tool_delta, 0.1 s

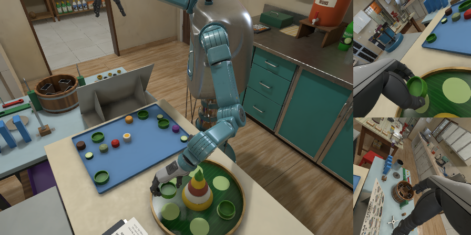R -296 335 1103, 0 100 0, -100 0 -3, 96, tips 15 -12 123, 21 106 124, 4 106 125. L -33 719 463, -1 100 0, 95 1 30, 51, tips 15 -14 124, 21 -80 125, 4 -81 125. Base. Camera 813, 0 65 76, 100 0 0

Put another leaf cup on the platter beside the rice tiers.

R500500500 L450525501500499493485t500490499i500507500m500504500
